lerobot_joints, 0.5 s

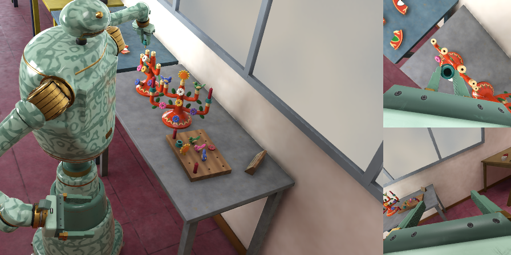R joints -43 32 59 115 -76 73 -82, 288 -475 1143, 84 50 -21, 48 -87 -12, 110. L joints 117 140 -93 94 97 -106 -118, 24 755 1100, 7 31 -95, 97 -23 0, 28. Torso joints 448. Base. Camera 643 -1185 2112, -11 79 -61, 96 25 15
{"right_j1.pos": -42.7, "right_j2.pos": 32.2, "right_j3.pos": 59.4, "right_j4.pos": 114.7, "right_j5.pos": -75.7, "right_j6.pos": 72.7, "right_j7.pos": -82.4, "right_grip.pos": 100, "left_j1.pos": 116.9, "left_j2.pos": 139.8, "left_j3.pos": -93.0, "left_j4.pos": 94.4, "left_j5.pos": 97.0, "left_j6.pos": -106.2, "left_j7.pos": -117.5, "left_grip.pos": 26, "t1.pos": 447.8, "forward.pos": 0.0, "left.pos": 0.0, "turn_left.pos": 0.0}

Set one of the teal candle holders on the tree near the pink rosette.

{"right_j1.pos": -42.7, "right_j2.pos": 32.3, "right_j3.pos": 59.4, "right_j4.pos": 114.7, "right_j5.pos": -75.7, "right_j6.pos": 72.6, "right_j7.pos": -82.3, "right_grip.pos": 100, "left_j1.pos": 126.3, "left_j2.pos": 133.4, "left_j3.pos": -100.6, "left_j4.pos": 67.1, "left_j5.pos": 81.5, "left_j6.pos": -89.8, "left_j7.pos": -129.2, "left_grip.pos": 21, "t1.pos": 447.3, "forward.pos": 0.0, "left.pos": -0.1, "turn_left.pos": 0.0}
